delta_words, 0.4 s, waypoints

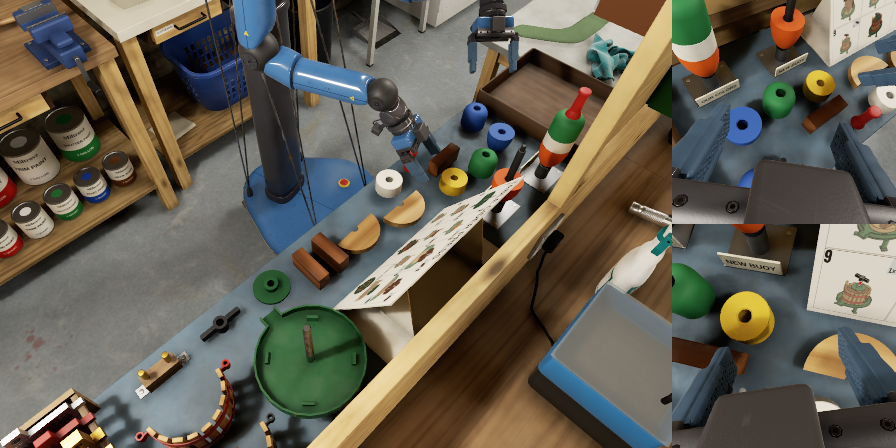R 235 896 813, 58 78 -25, -40 0 -92, 94. L 410 773 1038, 2 62 -79, -100 0 -3, 94. Base. Camera 1013, 0 82 57, 100 0 0

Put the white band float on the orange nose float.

R left 129 down 38 away 33 cw 2 L right 0 B500500500
